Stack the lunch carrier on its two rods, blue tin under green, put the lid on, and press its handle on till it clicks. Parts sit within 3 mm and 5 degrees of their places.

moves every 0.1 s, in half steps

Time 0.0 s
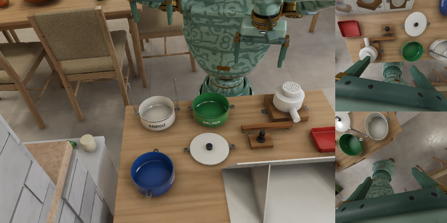C547 R481626473500600500403500525110e426602508 L559635418500600500403500525110e628593438

hold
R501500502 L501500502 B501500497
B505498491
B510496482
R496500498 B514495474
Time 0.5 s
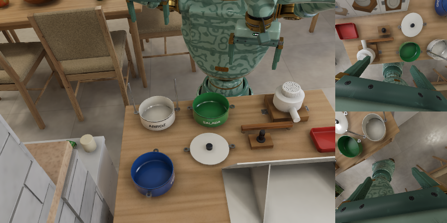C547 R477626473500600500404500529110e424602510 L553635416500600500404500529110e624593434

B517494466
B520493461
B522492458
B523491457
B522492459
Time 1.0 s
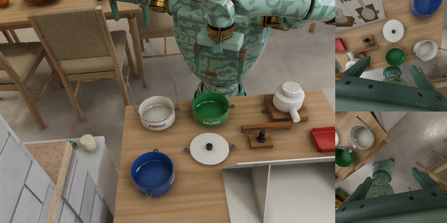C547 R460626476500600500410500543110e414602520 L527635408500600500410500543110e601593417

B520493461
B517494467
B514495474
B509496483
hold
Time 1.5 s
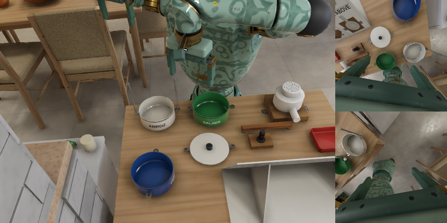C547 R450627480500600500414500551110e407602529 L510635405500600500414500551110e582593406

hold
hold
hold
hold
hold
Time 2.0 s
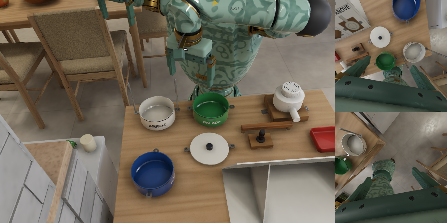C547 R450626480500600500414500551110e407602529 L510635406500600500414500551110e581593405

L501498502
hold
hold
L492516479500498500460
L484536455500494500460
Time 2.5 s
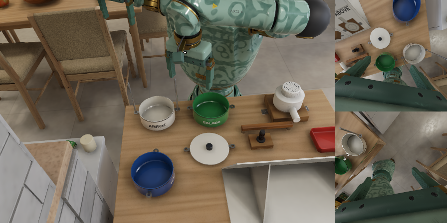C547 R450626480500600500414500551110e407602529 L509637403500600500414500550092e581594405

L477550438500486500460
L474556431500480500460
L473560426498476501466
L472562425498474501500
L472562425498474501500
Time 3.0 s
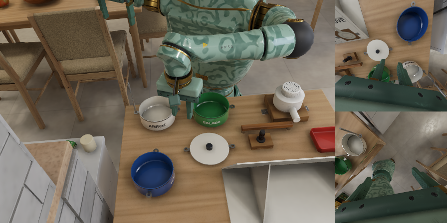C547 R450626480500600500414500551110e407602529 L502653384500600501405500532033e573604400

L472562425498474501500
L472564425498474501500
L473564426498474501500
L476564434498478501500
L480562446498484501500
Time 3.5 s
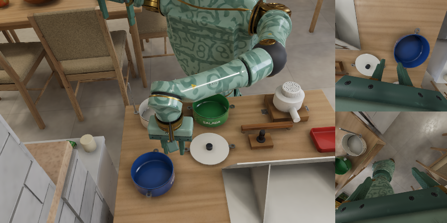C547 R450626480500600500414500551110e407602529 L495670365500600502401500511033e560617399

L485556464497490502500
L492548479
L496530491
L498512497
L500502500
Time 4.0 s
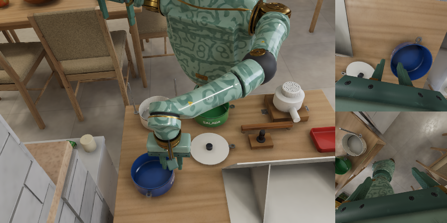C547 R450626480500600500414500551110e407602529 L494679360500600500400500508033e555624400

hold
L501498502500500500500
hold
L500502500
L500526500
L500548500
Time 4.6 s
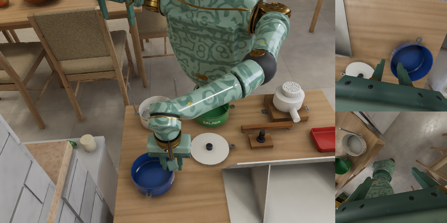C547 R450626480500600500414500551110e407602529 L494681360500600500400500508033e555625399

L500552500
L501540502
L501522502
L501508502500500500466
hold
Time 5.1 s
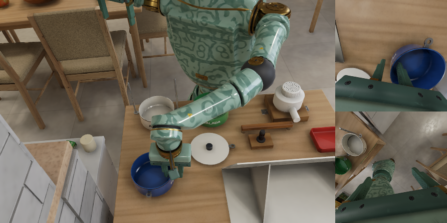C547 R450626480500600500414500551110e407602529 L494690360500600500400500508018e555630399

L500502500
hold
hold
hold
L503474501
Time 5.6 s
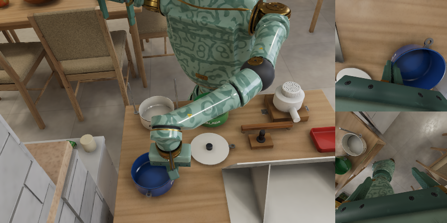C547 R450626480500600500414500551110e407602529 L494690360500600501400500508003e554630399

L501446502
L497418509
L493404522
L488402542
L483410560
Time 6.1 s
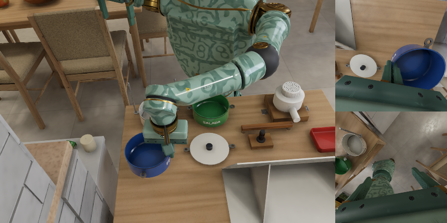C547 R450626480500600500414500551110e407602529 L492668367500600500400500508003e556619400

L480424570500508500500
L480440570500518500500e502452513
L484460555501528502500e498470508
L490474538503534501500
L493480529503536501500
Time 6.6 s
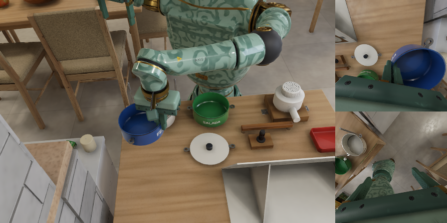C547 R450626480500600500414500551110e407602530 L488656380500600500405500530003e556610402

L493484529500538500500
L492484527500538500500
L494482526500538500500
L494482526500538500500
L492484527500538500500
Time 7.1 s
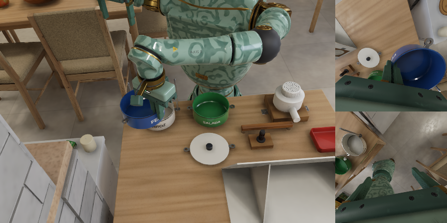C547 R450626480500600500414500551110e407602529 L486652387500600500421500562003e555609403

L492484527500538500500
L492484527501538502500
L493482529501538502500
L493484529500538500500
L494484526500538500500
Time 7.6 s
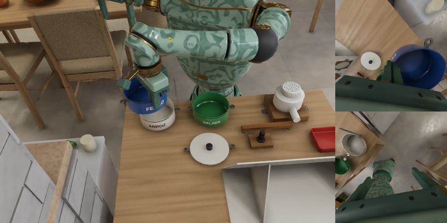C547 R450626480500600500414500551110e407602529 L484649395500600499448501585003e554608404

L492484527500538500500
L494484526500538500500
L492484527500538500500
L493484529500538500500
L492484530501536502500
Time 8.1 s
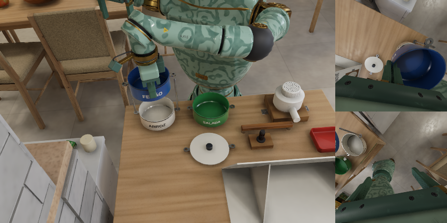C547 R450626480500600500414500551110e407602529 L481645402500600499481501598003e551608405

L491482536503530501500
L490482541502522499500
L492488535500512500500
L494496523
L498502511
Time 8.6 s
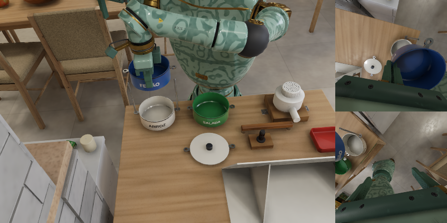C547 R450626480500600500414500551110e407602530 L479642409500600499495501600003e549606407

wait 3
L501498502
hold
hold
L502498503
hold
hold
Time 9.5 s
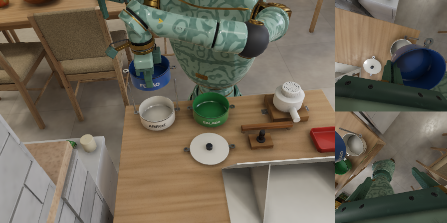C547 R450626480500600500414500551110e407602530 L479643410500600499495501600003e549607407

hold
L500518500
L499540498502500499500
L502548499
L502540499
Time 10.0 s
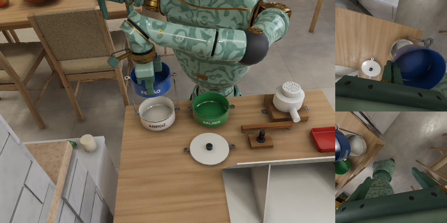C547 R450626480500600500414500551110e407602529 L479651409501600500494500600003e549611405

L501530502
L501520502
L501516502
L501512502
L501506502e498514497
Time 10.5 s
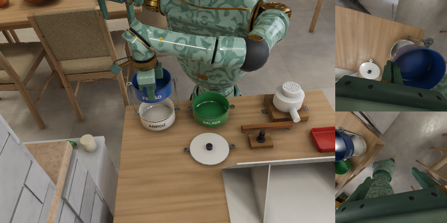C547 R450626480500600500414500551110e407602530 L479656409501600500494500600003e549615404

Le501512497
hold
hold
L501520502
L501546502
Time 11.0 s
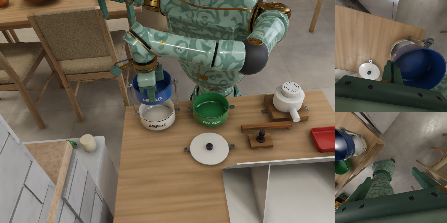C547 R450626480500600500414500551110e407602529 L479659409501600500494500600003e549618403

L500562500
L500564500
L501558502
L501548502
L501538502
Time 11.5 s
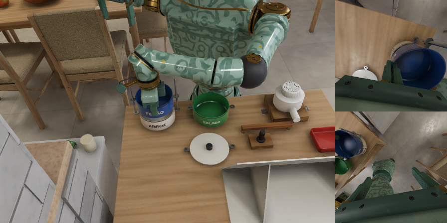C547 R450626480500600500414500551110e407602529 L479675409501600500494500600003e550628401

L501530502
L500516500
L500506500498500501531
L501500502
L501500502500500500500
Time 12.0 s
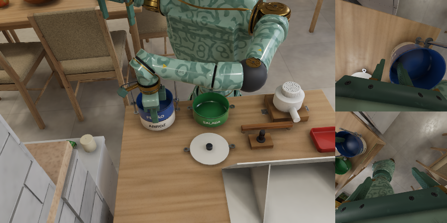C547 R450626480500600500414500551110e407602529 L479678409500600499494501600034e550631401

hold
hold
hold
L508466502
L520438501500502500500
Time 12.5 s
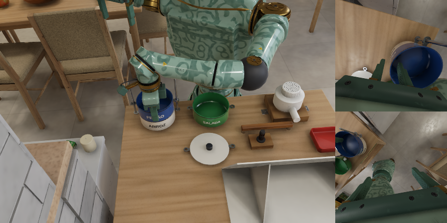C547 R450626480500600500414500551110e407602529 L480674409500600499495501600034e550630401

L554436501500504500500
L589456502500504500500
L610474501502504499500e603488473
L616488502502504499500
L616500502502506499500
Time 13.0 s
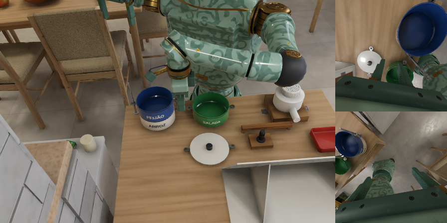C547 R450626480500600500414500551110e407602529 L504666410499600499499501600034e572623395

L613508502503506498500
L606526502
L589544502501504497500
L556554503
L524554503
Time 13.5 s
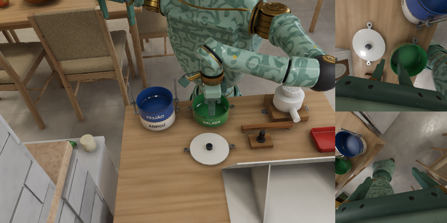C547 R450626480500600500414500551110e407602529 L526675410500600500502500600034e595629395

L508536502502500499500
L503518501
Le500510500
hold
hold
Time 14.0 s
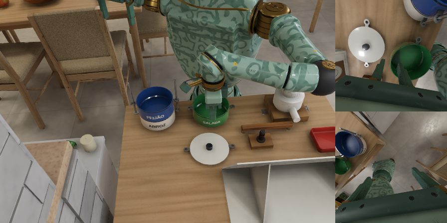C547 R450626480500600500414500551110e407602529 L526679410500600500502500600034e596633395

hold
L500526500
L500550500
L501556502
L501542502
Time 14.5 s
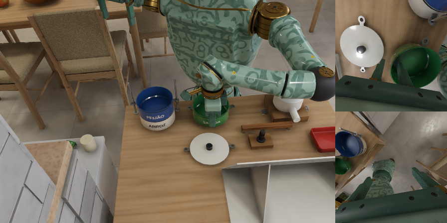C547 R450626480500600500414500551110e407602529 L526688410500600500502500600034e596639396

L501524502
L501508502500500500466
L500502500
hold
L500502500
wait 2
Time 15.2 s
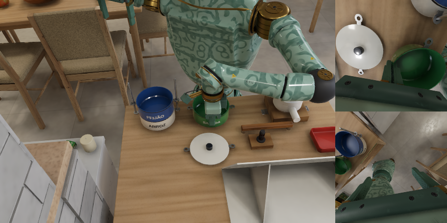C547 R450626480500600500414500551110e407602529 L526690410500600500502500600003e597641396

L501476502
L500446500
L500418500
L498402501500498500500
L498392501e490430502
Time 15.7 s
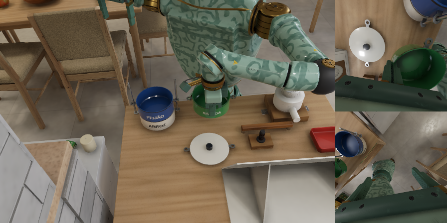C547 R450626480500600500414500551110e407602529 L526675410500600500502500600003e596630395

L496388501499498498500e489428505
L488388501500496500500
L478390500500496500500
L461398500500496500500
L444408500
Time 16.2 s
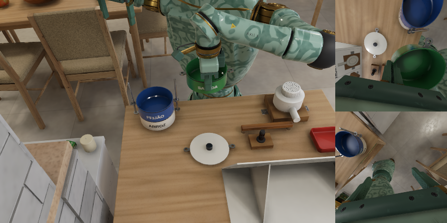C547 R450626480500600500414500551110e407602529 L521647410500600500499500600003e590610398

L422432500500496500500
L406458502
L396484501498498501500e397492513
L398504500498498501500
L408514501
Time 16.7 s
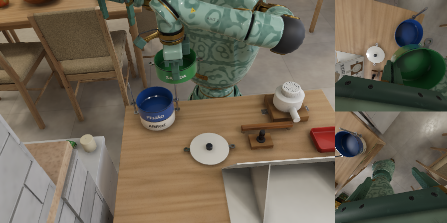C547 R450626480500600500414500551110e407602529 L497637409501600500496500600003e565602403

L420514500499498503500
L433516502
L445516502
L463516499
L478516500
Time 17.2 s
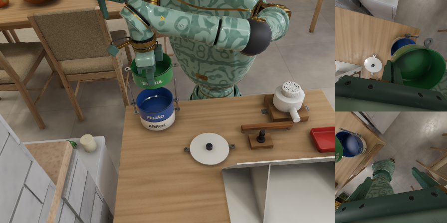C547 R450626480500600500414500551110e407602529 L480641409501600500495500600003e550605407

L491510501
L498504501
hold
hold
hold
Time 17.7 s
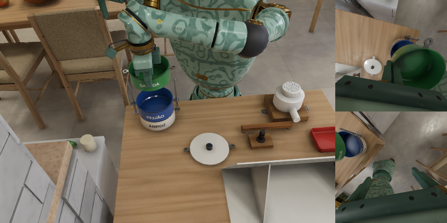C547 R450626480500600500414500551110e407602529 L479643409500600500496500600003e549606407

L501522502
L500542500
L500546500
L500538500
L501530502
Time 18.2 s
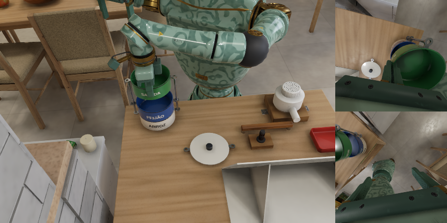C547 R450626480500600500414500551110e407602529 L479653409500600499495501600003e549612405

L501522502e500526493
L503516501e503522493
L501512502e501510497
L501506502
hold
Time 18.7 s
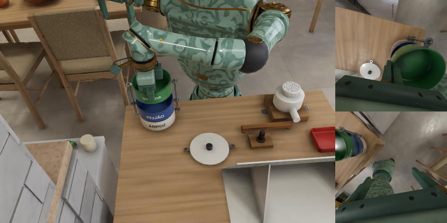C547 R450626480500600500414500551110e407602529 L479656409500600500495500600003e549616403

hold
hold
L501520502
L501542502
L501548502
L501536502
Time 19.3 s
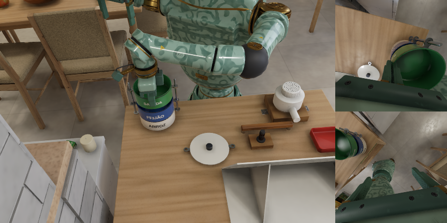C547 R450626480500600500414500551110e407602529 L479664409500600500495501600003e549621402

L501520502
L501508502500500500531
hold
hold
hold
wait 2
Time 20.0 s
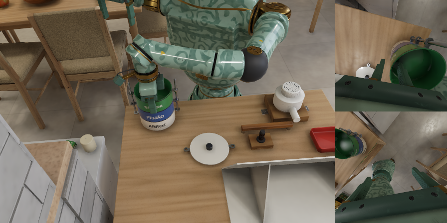C547 R450626480500600500414500551110e407602529 L479667409500600500495500600034e550623402

L503468501500498500500
L506438498500494500500
L530436487500484500500
L555456474500472500512
L571484463500466500500
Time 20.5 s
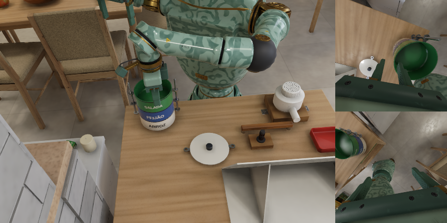C547 R450626480500600500414500551110e407602529 L485655406500600499484501599043e555614401

L578508461502464499500e576502476
L577524464502464499500e579516477
L577530464500462500500
L576534462500462500500
L574536463502462499500
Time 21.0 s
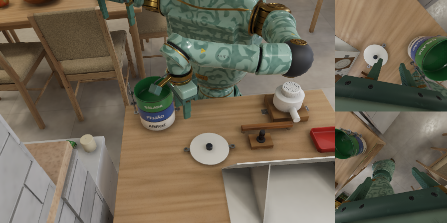C547 R450626480500600500414500551110e407602529 L505661396499600500452500588046e577616396

L571540465502464499500
L568546468499464498500
L558556472499468498500
L547564477500474500500
L530562487500486500500
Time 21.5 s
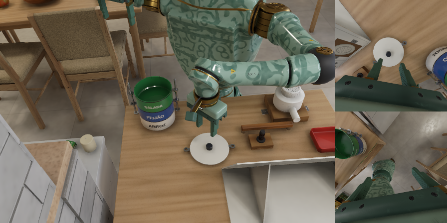C547 R450626480500600500414500551110e407602529 L521675388500600500428500569046e593624395

L512552496
L503532501500500500500
L500514500
hold
L501500502
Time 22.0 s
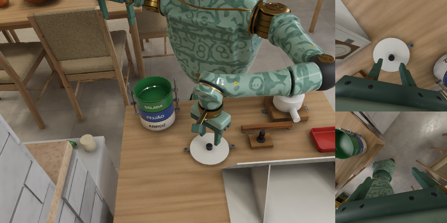C547 R450626480500600500414500551110e407602529 L523683387500600500426500568046e595628395

hold
hold
L500526500
L498550501
L498554501
L500542500
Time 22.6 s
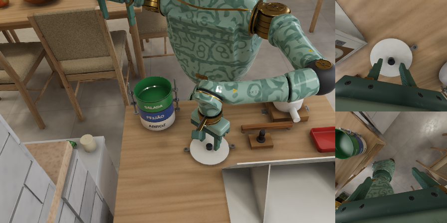C547 R450626480500600500414500551110e407602529 L522691387500600500426500568046e594633395

L501524502
L501508502500500500460
L500500500500500500460
L500502500500500500460
hold
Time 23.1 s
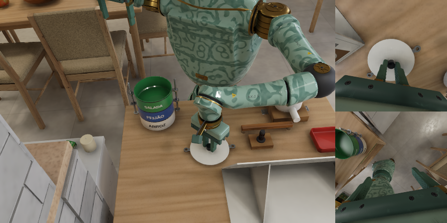C547 R450626480500600500414500551110e407602529 L522694387500600500426500568020e594635395

hold
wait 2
L501476502
L499446503
L497418502
L491402504
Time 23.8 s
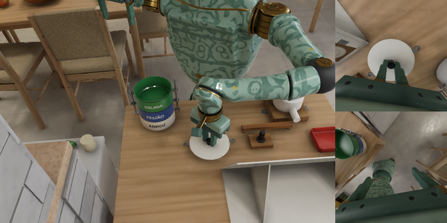C547 R450626480500600500414500551110e407602529 L522685387500600500426500568020e594629395

L474398508
L456402514
L434418521e435454504
L420430529
L413442536
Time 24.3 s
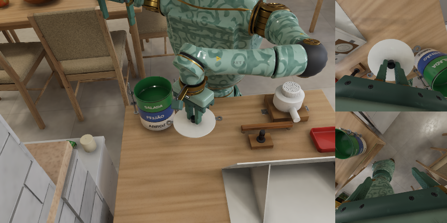C547 R450626480500600500414500551110e407602529 L509661392500600501426500568020e580615396

L411448544
L417452555
L426454566
L439454574
L451456580
